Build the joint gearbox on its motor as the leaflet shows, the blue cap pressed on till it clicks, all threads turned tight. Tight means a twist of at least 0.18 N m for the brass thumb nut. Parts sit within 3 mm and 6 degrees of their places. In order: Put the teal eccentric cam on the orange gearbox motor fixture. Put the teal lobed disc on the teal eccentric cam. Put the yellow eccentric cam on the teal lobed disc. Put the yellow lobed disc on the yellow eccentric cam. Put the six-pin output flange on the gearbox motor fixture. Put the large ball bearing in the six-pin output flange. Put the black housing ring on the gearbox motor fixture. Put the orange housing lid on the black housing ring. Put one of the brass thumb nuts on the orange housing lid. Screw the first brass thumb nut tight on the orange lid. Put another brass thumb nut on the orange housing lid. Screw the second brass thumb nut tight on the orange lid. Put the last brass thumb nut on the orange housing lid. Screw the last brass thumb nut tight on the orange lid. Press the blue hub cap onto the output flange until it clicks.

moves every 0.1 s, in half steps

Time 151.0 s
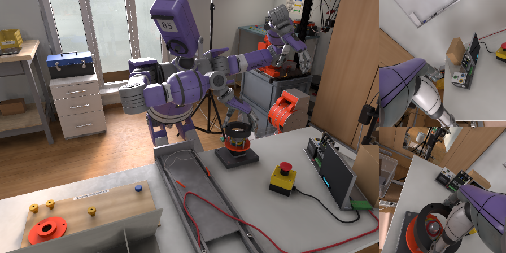C530 R543636482500600500600500495096t514486622i521602625m504601626r487597622e448594459 L602591527500600500431500573096t515512623i521394624m504394625r487393622e607595593

hold
hold
hold
R502500499503500500500
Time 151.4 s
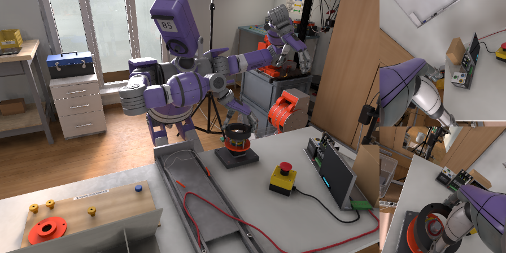C530 R543638482501600500600499495096t514486622i521602625m504601626r487597622e448595459 L602591527500600500431500573096t515512623i521394624m504394625r487393622e607595593

R503504498508500501500
R504508499513500500500
R504510499513500500500
R502510499
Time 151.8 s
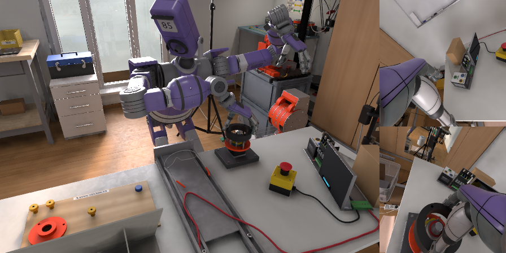C530 R544639482500600508600500495096t514486622i521602625m503601626r487597622e448598459 L602591527500600500431500573096t515512623i521394624m504394625r487393622e607595593

R500508500
R500510500
R500510500
R500510500
